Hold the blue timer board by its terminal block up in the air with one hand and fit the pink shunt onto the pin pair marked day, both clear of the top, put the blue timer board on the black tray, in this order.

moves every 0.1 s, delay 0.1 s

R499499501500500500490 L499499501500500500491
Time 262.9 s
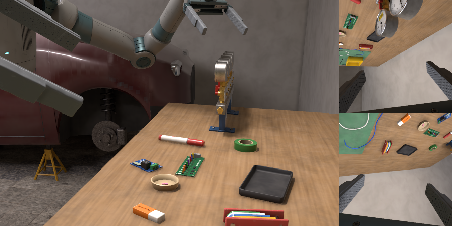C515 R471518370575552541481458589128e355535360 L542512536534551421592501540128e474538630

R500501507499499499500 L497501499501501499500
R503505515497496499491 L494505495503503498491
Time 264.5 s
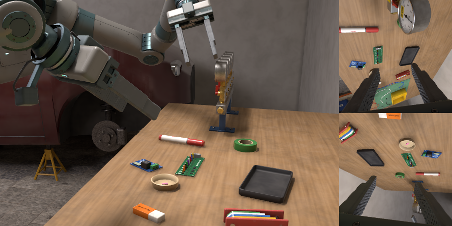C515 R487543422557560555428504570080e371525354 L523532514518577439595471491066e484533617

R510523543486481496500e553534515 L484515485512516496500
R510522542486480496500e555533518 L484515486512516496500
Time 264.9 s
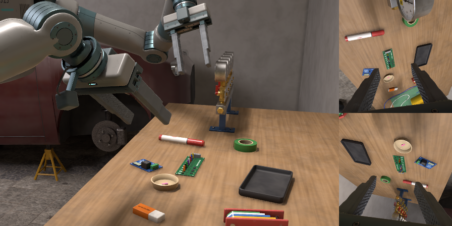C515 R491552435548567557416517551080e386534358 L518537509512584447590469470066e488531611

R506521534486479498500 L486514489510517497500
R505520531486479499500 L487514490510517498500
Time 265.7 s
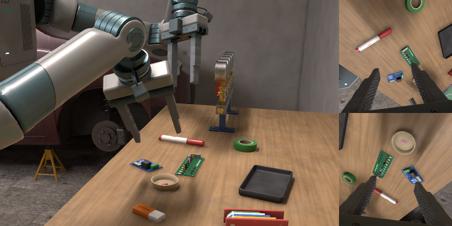C515 R495565453522583551403525500080e417544371 L510547502498594466569476432066e494523599

R500514515488478503500 L491510496508518501500e508480485
R500513513489478504500 L491509497508519501500e507481486
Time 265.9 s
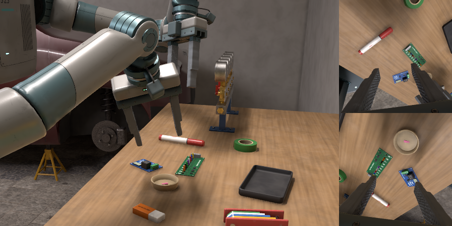C515 R495568456514587547404523486080e424544374 L509549501495596471562480424066e495519597

R499513511490477505500 L492509498508519501500e507480485
R499512510491477506500 L493508498507519502500e507480483
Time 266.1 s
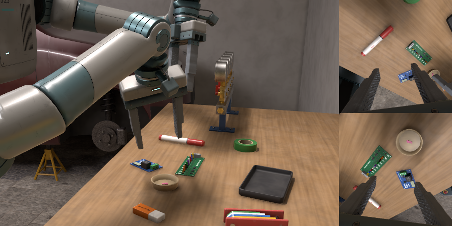C515 R495570457508589544405521476080e430543378 L508550501492596475556483419066e496516595

R498512508491477506500e533486519 L494509498507519502500e506480484
R497511507492477506500e532476513 L495508500507518503500e505481484
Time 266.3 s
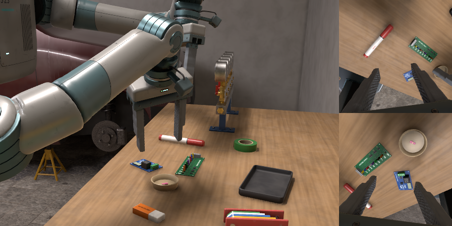C515 R495572459500591540408516463080e435543381 L506551500489597480546487412066e497513592

R497509505492478506500e530469510 L495507501507518503500e505482483
R497508504493479506500e529470510 L495506501506517503500e504482484
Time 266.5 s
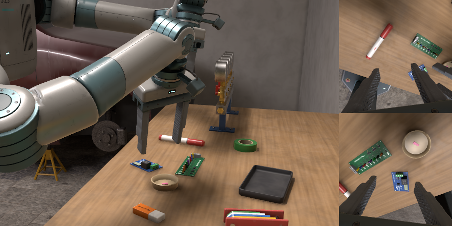C515 R495574460489593534415509448080e441540384 L506553500485598487535493406066e498510590

R497508502495481506500e525474511 L496505502505516503500e504482486
R498509501496486505500e518482509 L497504502504512502500
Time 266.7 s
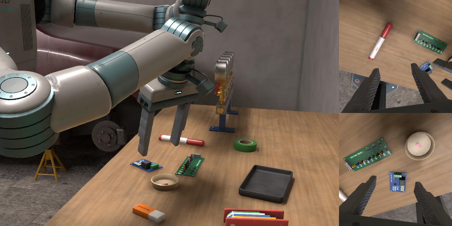C515 R495576461482594529422504438080e445535385 L505555500482598492525497403066e499507587

R498508501498491503500e511488506 L498502502502509502500
L499501501501505501500
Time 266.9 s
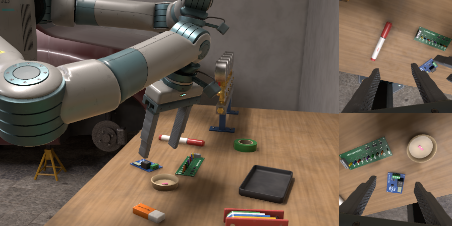C515 R494578461477594525427501432080e449531386 L505555500480598495519499402066e499504585

L499500501
hold
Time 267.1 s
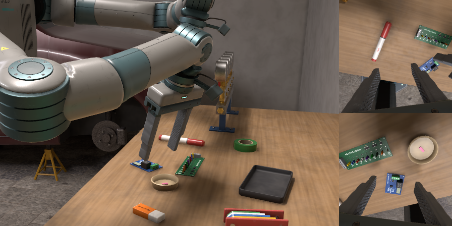C515 R494578461476594524429500430080e450529387 L505556500479598496516500401066e499503585

hold
L499499501
hold
R499499502 L498498502
hold
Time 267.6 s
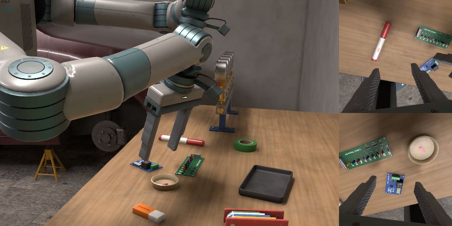C515 R494579461476594525429500430080e450529387 L505556500479598497515500401066e499503584

R498498502
hold
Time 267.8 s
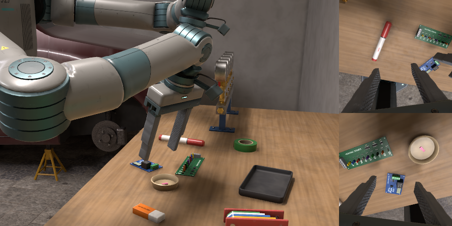C515 R494579461476594525429500430080e450529387 L504556500479598496515500401066e499503585

hold
hold
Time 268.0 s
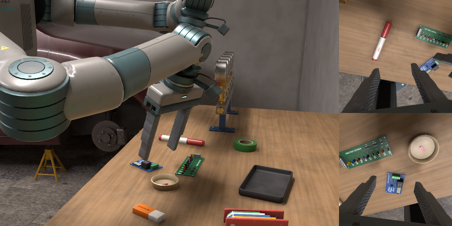C515 R494578461476594525429500430080e450529387 L504556501479598496515500401066e499503585

R499502500500500500460
R499506500500500500460
R499511500500500500460
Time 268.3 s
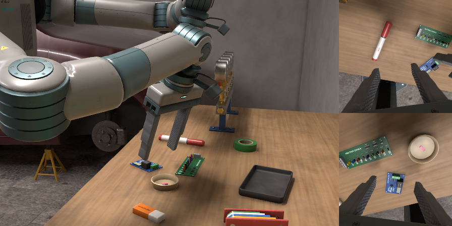C515 R494578461476594525429500430078e450529387 L504555501479598496515500401066e499503585

R499515501499500500483
R499517501
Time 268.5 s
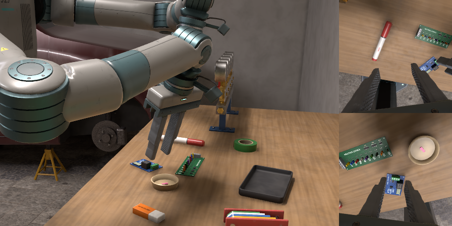C515 R494580461476594525429500430038e449530387 L504555501479598496515500401066e499503585

R498517502
R498515502
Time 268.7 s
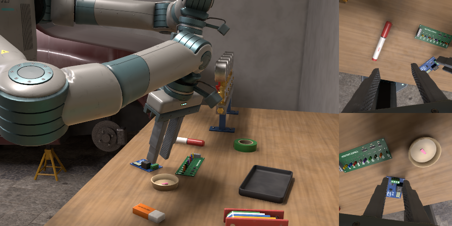C515 R494583461476594524429500430030e449531387 L504555500479598496515500401066e499503585

R498512502
R498509501
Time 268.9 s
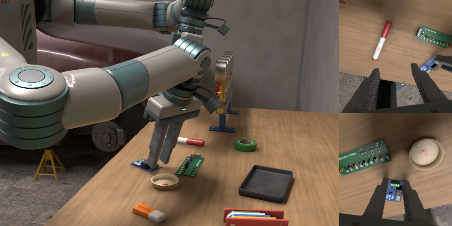C515 R494586461476594524429499430030e449533387 L504556501479598496515500401066e499503585

R499506501
hold
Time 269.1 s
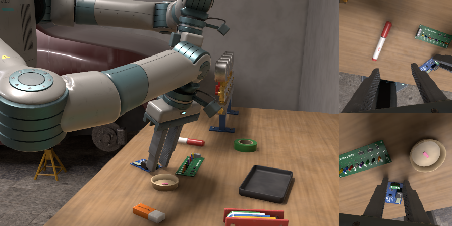C515 R494588462476594524429500430030e448534388 L504555501479598496515500401066e499503585

hold
hold
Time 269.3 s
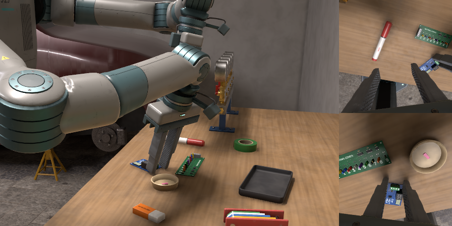C515 R494588462476594524429500430030e448534388 L504555501479598496515500401066e499503585

R499499501500500500470
hold
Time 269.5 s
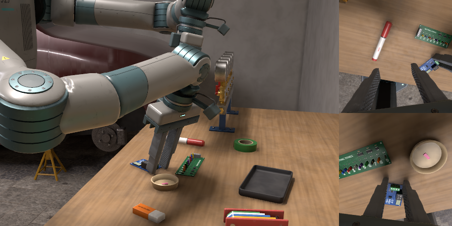C515 R494589462476594524429500430030e448534388 L504556501479598496515500401066e499503585

hold
hold
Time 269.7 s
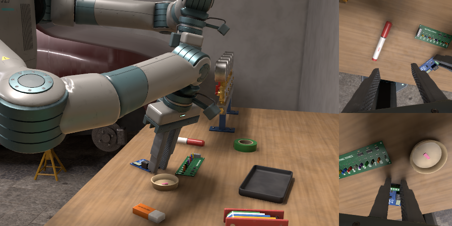C515 R494589462476594524429500430019e448534388 L504556501479598496515500401066e499503585

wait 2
R498489499
R498479498501500499500
R500470496503500494500
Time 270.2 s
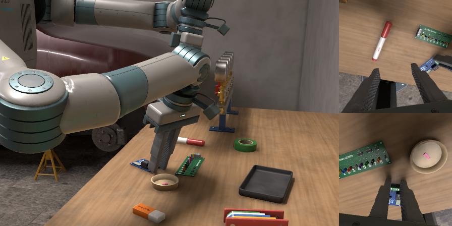C515 R494588462476594524429499430019e448534388 L504556501479598496515500401066e499503585

R501467495506499488500
R501467492508498483500
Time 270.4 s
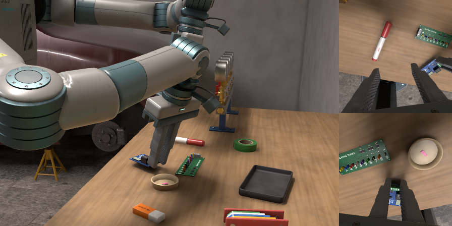C515 R494584461477594525429501430019e448532386 L504556501479598496515500401066e499503585

R501469489509498481500 L498499499
R501471485509498480500 L498500490
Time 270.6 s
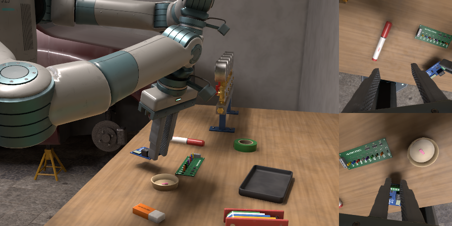C515 R494579460486595528430511429019e444530382 L504556501479598496515500401066e499503585

R501472483509498479500 L497502478
R500473480509498478500 L495506460
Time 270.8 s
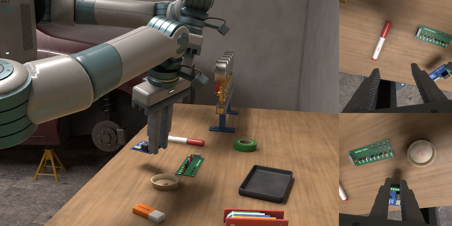C515 R494574457496594533433522429019e439529376 L504556500479598496516500401066e500503584

R500474477508498478500 L492509444
R499474473507499478500 L491512434
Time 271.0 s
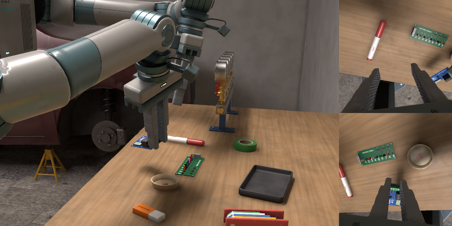C515 R494570454507593537437533430019e431527371 L504556495479598496515500401066e500504579

R498475470507499478500 L491514430
R497476467506499478500 L491516430
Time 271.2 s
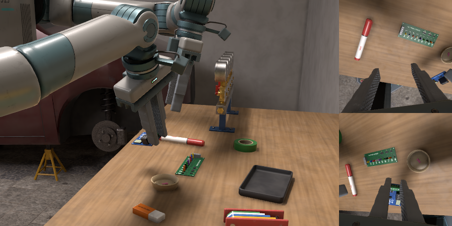C515 R494567451516590540441541431019e423526365 L503558487479598497515500401066e500504569

R497476465506499478500 L491518431
R497477462505499477500 L491521432
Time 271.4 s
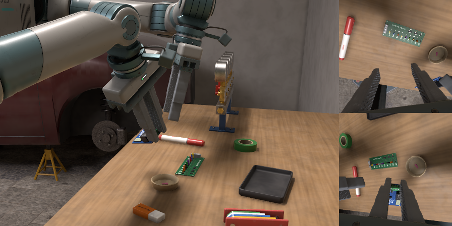C515 R494562445529585544449553433019e412523360 L501561472479598497515500401066e498505557

R496478459505500477500 L491525434
R495480456504500477500 L492531440
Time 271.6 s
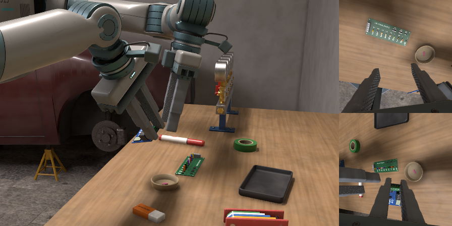C515 R494558438539579547456561434019e401520356 L499564461479598497515501401066e495506546

R494480454504500478500 L493534449500500499500
R494482454503500479500 L495533464
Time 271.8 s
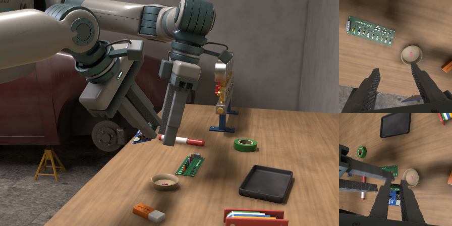C515 R493555431549572549464568436019e389514352 L498569451479598497515501401066e492507535

R494483456502501480500 L497528480
R496486463501501484500 L499518492
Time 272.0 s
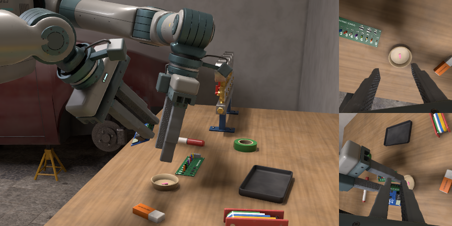C515 R492553424557565550473573437019e378506350 L497574443479598498515501401066e487509527

R497489472501502488500 L500509498
R498493483
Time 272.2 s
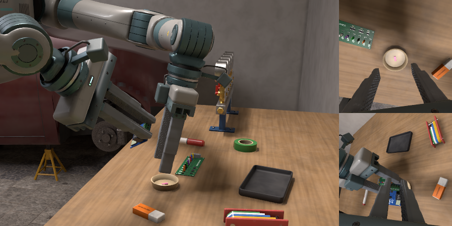C515 R491550417564558551480576437019e371498350 L497578441479598498515501401066e486511525

hold
hold
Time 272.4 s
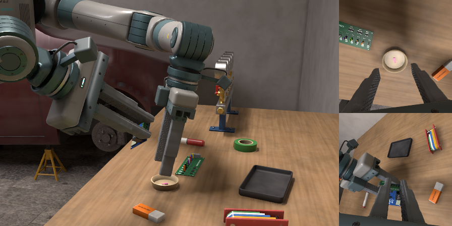C515 R491549413567555550484577438019e368493350 L497579441479598497515501401066e486512524

hold
hold
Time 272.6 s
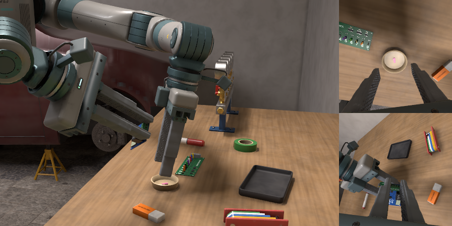C515 R490549412567554550484577438019e367493350 L497579441479598497515501401066e486512524

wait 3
R499499503
hold
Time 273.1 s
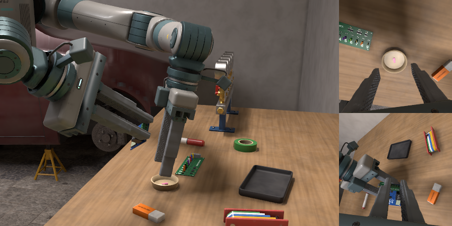C515 R490549412567554550484577438019e367493350 L497579441479598497515501401066e486512524

hold
hold
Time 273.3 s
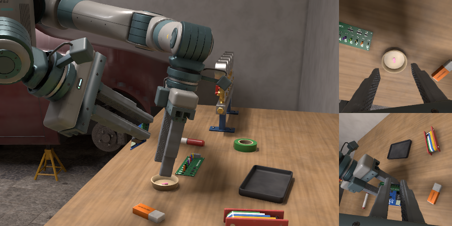C515 R490549412567554550484577438019e367493350 L497579441479598497515501401066e486512524

hold
L498500501500500500460
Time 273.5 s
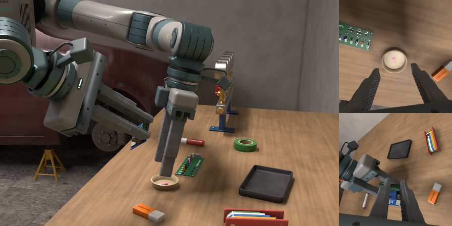C515 R490549413567554550484577438019e367493350 L497579441479598497515501401066e486512524

L498503501499500500460
L498506502499500500460
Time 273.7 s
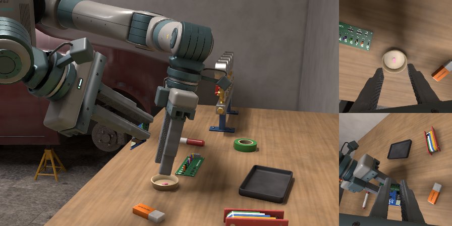C515 R490549413567554550484577438019e367493350 L497580441479598497515501401036e486512524

L499509502499499500484
L499510502
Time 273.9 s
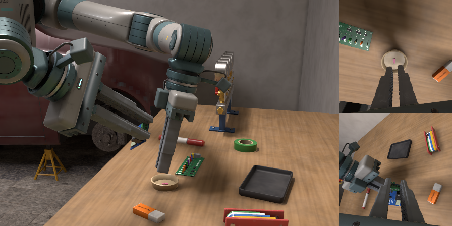C515 R490549413567554550484577438019e367493350 L497580441479598497515500401011e486513525

L499510501
L499509501
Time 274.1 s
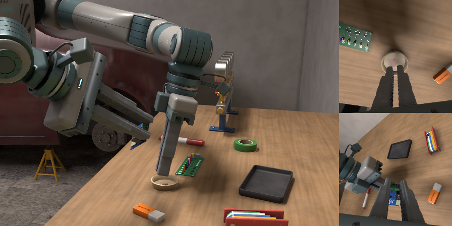C515 R490549413567554550484577438019e367493350 L497583441479598496516500401009e486514525

L499508501
L499506501
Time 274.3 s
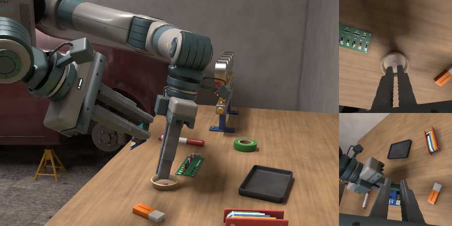C515 R490549413567554550484577438019e367493350 L497584441479598496516500401009e485515525

L499504502
hold
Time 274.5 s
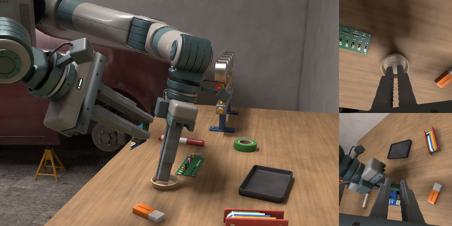C515 R490549413567554550484577438019e367493350 L497586441479598496516500401009e485515525

hold
hold
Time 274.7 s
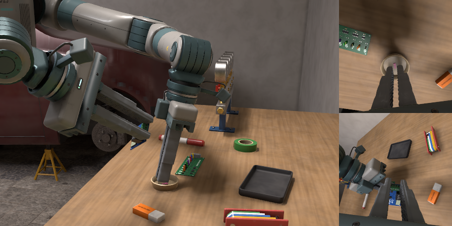C515 R490549413567554550484577438019e367493350 L497586441479598496516500401009e485516525

L499499501
L499500501500501499500
L498501501
L498502501
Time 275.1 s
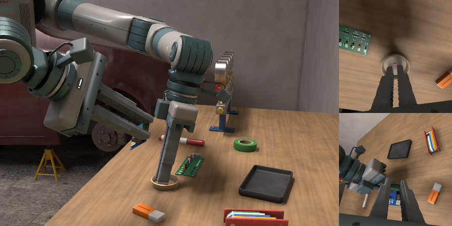C515 R490549413567554550484577438019e367493350 L497586441479598496516500401009e485516525

L498502501
L498502501
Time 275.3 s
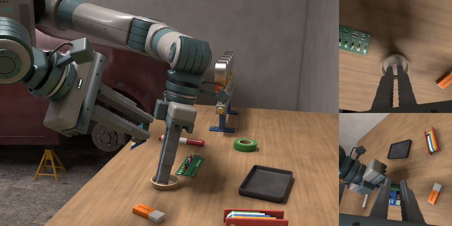C515 R490549412567554550484577438019e367493350 L497587441480598497515500401009e485516525

L498502501
hold
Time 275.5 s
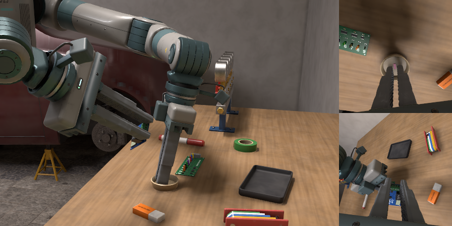C515 R490549412567554550484577438019e367493350 L496587441480598497515500401009e485516525

L499501501
hold
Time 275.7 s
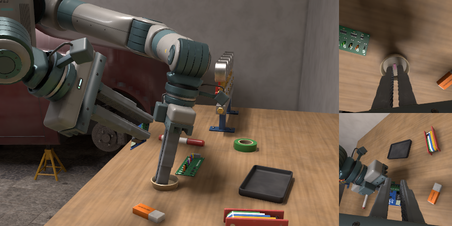C515 R490549413567554550484577438019e367493350 L496588441480598497515500401009e485516525

L499500501
L499500501
